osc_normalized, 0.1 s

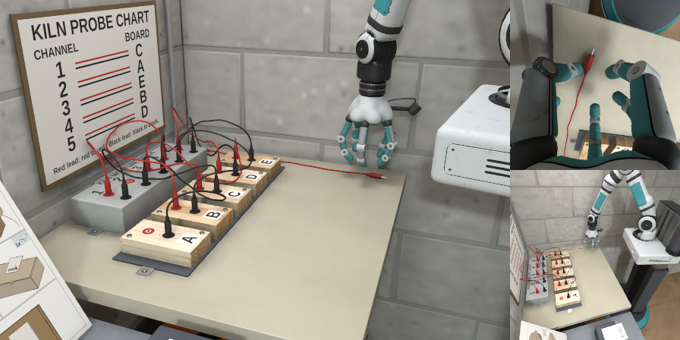R 398 -201 61, 0 0 -100, 49 87 0, 62, tips 0 -42 147, 35 -11 147, 22 30 147, -22 30 147, -65 -21 147. Base. Camera 34 858 468, 50 -78 -38, -84 -54 0

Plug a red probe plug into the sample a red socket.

[0.000, 0.000, 0.000, 0.000, 0.000, 0.000, 0.48, 0.000, 0.022, 0.000, -0.020, 0.006, 0.000, -0.013, -0.018, 0.000, 0.013, -0.018, 0.000, 0.000, 0.000, 0.000, 0.000, 0.000, 0.000]
